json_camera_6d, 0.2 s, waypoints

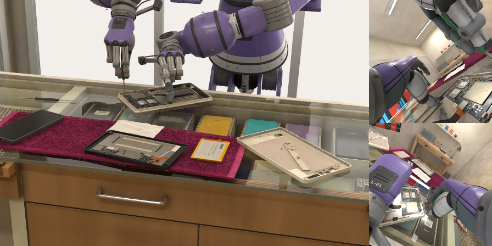R -152 -128 1503, -1 96 29, -17 28 -94, 1, tips 14 38 124, 24 53 125, 6 55 125, -10 42 57. L -38 -78 1437, 9 89 -45, 3 45 89, 45, tips 14 -6 123, 15 -90 124, 7 -44 74, -10 -40 66. Camera 538, 2 -92 -39
{"right": {"position": [-0.152, -0.128, 1.503], "rotation": [0.985, 0.057, -0.162, -0.172, 0.284, -0.943], "gripper": 0.001, "thumb": [0.014, 0.038, 0.124], "index": [0.024, 0.053, 0.125], "middle": [0.006, 0.055, 0.125], "ring": [-0.010, 0.042, 0.057]}, "left": {"position": [-0.038, -0.078, 1.437], "rotation": [-0.996, 0.093, -0.011, 0.032, 0.445, 0.895], "gripper": 0.045, "thumb": [0.014, -0.006, 0.123], "index": [0.015, -0.090, 0.124], "middle": [0.007, -0.044, 0.074], "ring": [-0.010, -0.040, 0.066]}}

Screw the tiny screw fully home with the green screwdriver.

{"right": {"position": [-0.152, -0.125, 1.502], "rotation": [0.810, 0.212, -0.546, -0.583, 0.200, -0.788], "gripper": 0.000, "thumb": [0.015, 0.045, 0.122], "index": [0.022, 0.049, 0.124], "middle": [0.006, 0.050, 0.123], "ring": [-0.010, 0.042, 0.056]}, "left": {"position": [-0.039, -0.076, 1.437], "rotation": [-0.996, 0.092, -0.010, 0.032, 0.445, 0.895], "gripper": 0.052, "thumb": [0.016, 0.001, 0.122], "index": [0.015, -0.090, 0.124], "middle": [0.007, -0.043, 0.074], "ring": [-0.010, -0.040, 0.066]}}
